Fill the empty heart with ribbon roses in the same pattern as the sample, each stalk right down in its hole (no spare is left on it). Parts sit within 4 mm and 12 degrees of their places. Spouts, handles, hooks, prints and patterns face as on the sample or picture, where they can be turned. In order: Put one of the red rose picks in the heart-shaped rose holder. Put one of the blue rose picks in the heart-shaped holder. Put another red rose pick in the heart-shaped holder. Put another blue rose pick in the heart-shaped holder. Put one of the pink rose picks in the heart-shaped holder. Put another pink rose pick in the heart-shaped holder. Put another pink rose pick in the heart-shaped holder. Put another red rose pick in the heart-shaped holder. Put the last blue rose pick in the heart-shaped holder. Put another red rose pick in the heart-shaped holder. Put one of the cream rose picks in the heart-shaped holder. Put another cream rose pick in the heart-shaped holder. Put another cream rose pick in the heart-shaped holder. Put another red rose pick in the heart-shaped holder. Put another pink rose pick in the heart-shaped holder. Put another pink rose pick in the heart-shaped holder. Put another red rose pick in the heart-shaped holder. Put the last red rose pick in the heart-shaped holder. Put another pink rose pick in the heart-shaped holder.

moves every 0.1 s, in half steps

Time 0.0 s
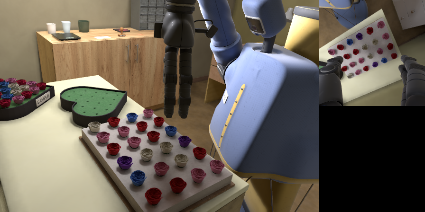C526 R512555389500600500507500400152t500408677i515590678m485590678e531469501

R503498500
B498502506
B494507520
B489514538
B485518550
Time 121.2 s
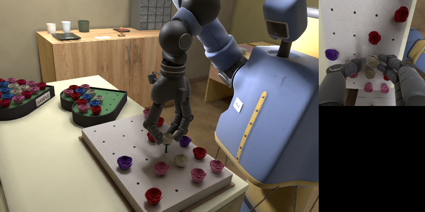C526 R513591400502600502580498560029t500474676i515525678m485525678e505481507

R476432532e524472546
R459442557e515476564
R445460576t500506499i500496499e504486576
R437476586t500506498e498494581
R436490587t500507498i500495499m500494499e495500579
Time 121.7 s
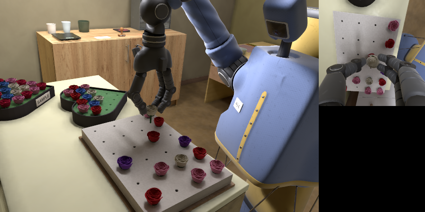C526 R499580418502600501580498561028t500474676i515525678m485525678e508476526

R436496587i500494498m500493498e494502576
R436498587t500507498e499504574
R436498587
R436498587
R436498587
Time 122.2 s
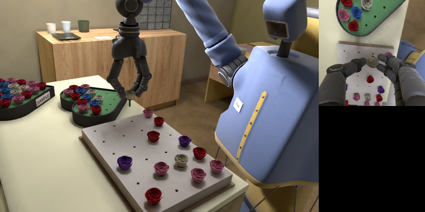C526 R481580443503600501579497561028t500474676i515524678m485524678e507477547

R436498587e507504560
R436496587e513504557
R436496587e509508555
R433498587e506510552
R434498586
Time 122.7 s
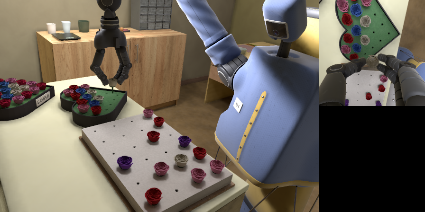C526 R463580467503600501580497561028t500474676i515524678m485524678e510480565

R441506581503500503500
R449516572
R464522550
R478522526
R492512509e496504505
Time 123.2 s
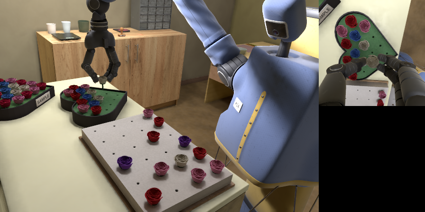C526 R452585482503600501579497561028t500474676i515524678m485524678e508484574

hold
R504496498
hold
R501502498
R501516498
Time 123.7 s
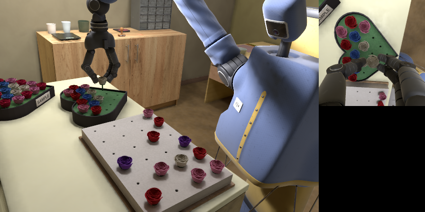C526 R452586482502600502580497561028t500474676i515524678m485524678e509484574

R504530498
R504532498
R503526500
R503524500
R504522498
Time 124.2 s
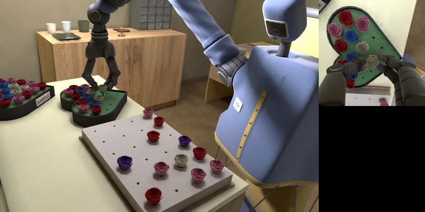C526 R452595482502600502580497561028t500474676i515524678m485524678e505488575

R503524497
R501524498e491512505
R503522500e491512505
R503514500e492510506
R501508498e493508505
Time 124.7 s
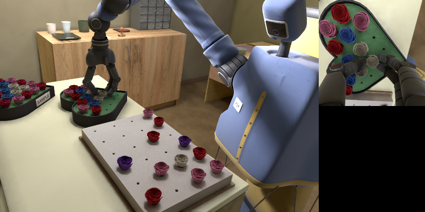C526 R452601482502600502580497561028t500474676i515524678m485524678e502490575

Re495506503
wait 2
Rt500506498i500496499m500495499
Rt500502500i500499500m500498500
Rt500499500i500501500m500501500
R503496500t500498500i500502500m500502500
Rt500497500i500503500m500503500
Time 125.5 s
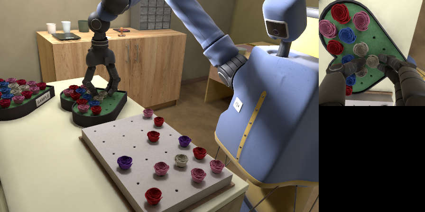C526 R452601482502600502580497561031t500473677i515526678m485526678e502490576

hold
Ri500501500m500502500
hold
hold
R503490497t500499500i500501500
R503480497
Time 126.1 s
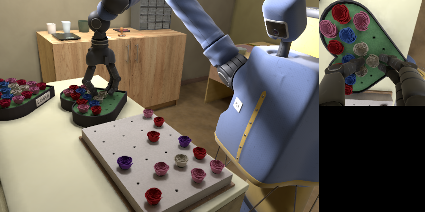C526 R452600482502600502580497561036t500470677i515528678m485528678e502490575

R501466498
R505456497
R518450478e519478487
R533448457e517474473
R551460435500500500500e508476462
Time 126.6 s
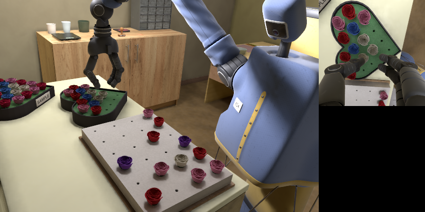C526 R457588476502600502580498561037t500470677i515529678m485528678e507485572

R559476422e499484455
R563490417e492490450
R564496416e490494450
R566498414e488494449
R566500414e489496444
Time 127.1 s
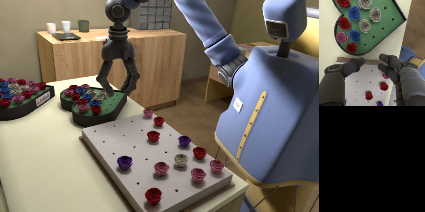C526 R474586453501600502580498561037t500470677i515529678m485528678e506480558

R566498414e489496441
R566498414e490498440
R564498416e491498438
R564500416e493500437
R564500416e494500432
